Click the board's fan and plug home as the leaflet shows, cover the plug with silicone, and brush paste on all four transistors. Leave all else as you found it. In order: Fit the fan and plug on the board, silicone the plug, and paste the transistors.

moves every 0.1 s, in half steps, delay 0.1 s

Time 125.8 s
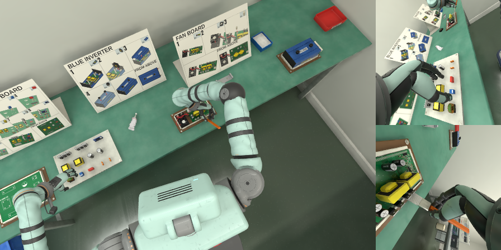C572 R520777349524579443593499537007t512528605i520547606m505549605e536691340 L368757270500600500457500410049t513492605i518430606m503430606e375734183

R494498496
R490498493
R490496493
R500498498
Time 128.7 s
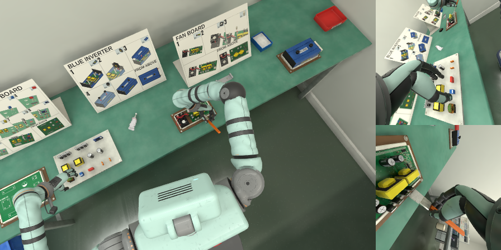C572 R520776346524579444593499538007t513528605i519547606m505549606e535690339 L368758270500600500457500410049t513492605i518430606m503430606e375734183

R516470497502482506500e534478498
R512486507503472510500
R509496513505468512500
R509498515505468514500t502517494
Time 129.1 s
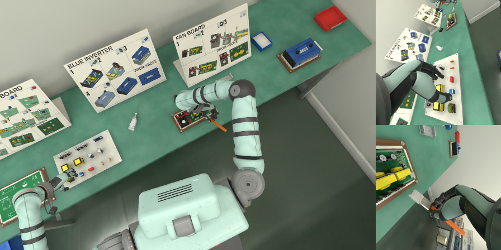C572 R523771347528582450585503552007t513528605i519547606m505549606e542684339 L368757270500600500457501410049t513492605i518430606m503430606e375734183

R509496513507466514500
R511496513507466514500
R511496513505466514500
R511496513505466512500
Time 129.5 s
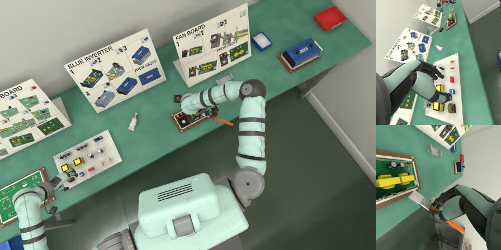C572 R525771351530588463566509575007t512528605i519547606m505549606e554684338 L368758270500600500457501410049t513492605i518430606m503430606e375734183

R511496513507466512500
R509496513507466514500
R511496513507466514500
R511498513507466514500
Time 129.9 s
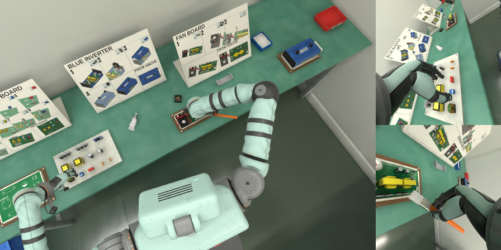C572 R527771354529592476543510590007t511528605i519547606m505549606e565684336 L368758270500600500457500410049t513492605i518430606m503430606e375734183

R511496513505468514500
R513496513505468514500t504516494m500495497
R513496513507466514500
R511498513507466514500
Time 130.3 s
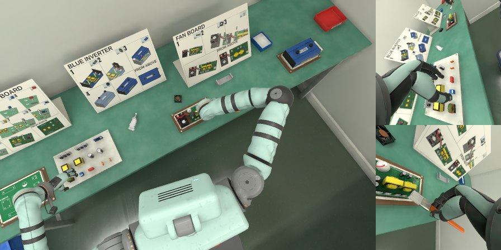C572 R529771358524596487517509598007t512528605i519547606m506549605e577686332 L368757270500600500457500410049t513492605i518430606m503430606e375734183

R511498513507466514500
R511496513505466514500
R511496511505472512500
R510498507503480510500
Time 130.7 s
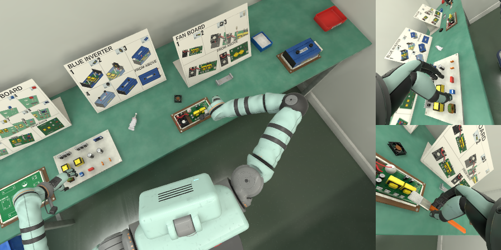C572 R530771361517598495494506600007t512528605i519547606m506549605e586687327 L368757270500600500457500410049t513492605i518430606m503430606e375734183

R504498502502490506500
hold
hold
R502498500500500500500
hold
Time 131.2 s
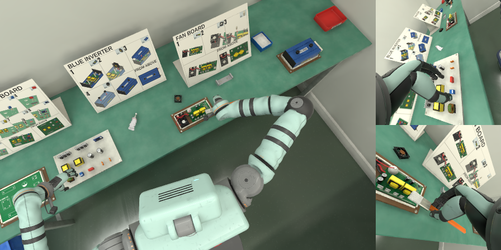C572 R530771362514599497487504599007t512528605i519547606m506549605e590688324 L368757270500600500457500410049t513492605i518430606m503430606e375734183

R502496498
hold
hold
R506504528500496502500
R513510559498492506500
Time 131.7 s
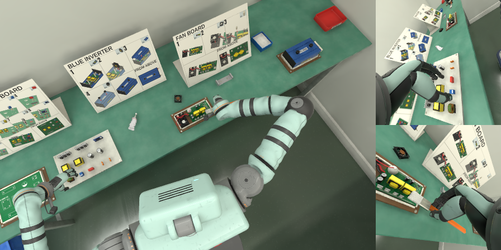C572 R531771362514599497487504599007t512528605i519547606m506549605e590688324 L368757270500600500457500410049t513492605i518430606m503430606e375734183

R517512581498490508500
R521512593499488510500
R520512599499486512500
R520512599497486510500t505516495m499494498
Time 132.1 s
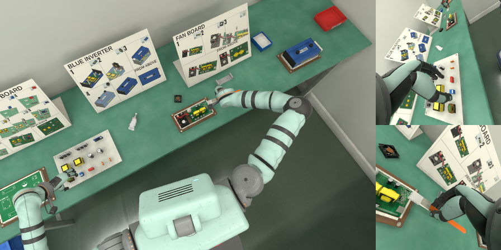C572 R534774381508600496478506597007t512528605i519547606m506549605e589691326 L368757270500600500457500410049t513492605i518430606m503430606e375734183

R520512599497486510500
R520514597499486510500
R519522587501488510500
R514530573502490508500
